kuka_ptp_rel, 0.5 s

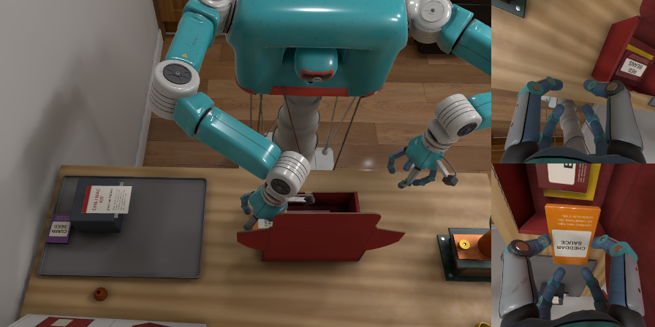R joints 100 34 -90 78 -83 92 -81, 521 -141 946, 2 -26 -96, 79 -59 18, 61, tips 0 -48 123, 41 0 123, 0 27 121, -27 0 121. L joints 67 67 -50 123 -88 85 45, 406 212 968, 11 -22 -97, 90 -39 19, 45, tips 0 29 123, 29 0 123, 0 -29 123, -29 0 123. Torso joints 405. Base. Camera 944 -151 1899, -51 -2 -86, -3 100 0

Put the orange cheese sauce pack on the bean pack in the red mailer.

R: PTP_REL {A1 1.16, A2 -18.24, A3 0.90, A4 -15.24, A5 1.51, A6 1.45, A7 7.52}
R: GRIP(46.1)
R: SET_thumb({thumb_x -1.0, thumb_y 1.8, thumb_z 0.2})
R: SET_index({index_x -3.1, index_y -1.0, index_z -1.1})
R: SET_middle({middle_x 0.0, middle_y -2.7, middle_z -0.9})
R: SET_ring({ring_x 3.1, ring_y 0.0, ring_z -1.0})
L: PTP_REL {A1 0.05, A2 -0.06, A3 -0.03, A4 -0.03, A5 -0.01, A6 0.03, A7 0.04}
L: GRIP(45.2)
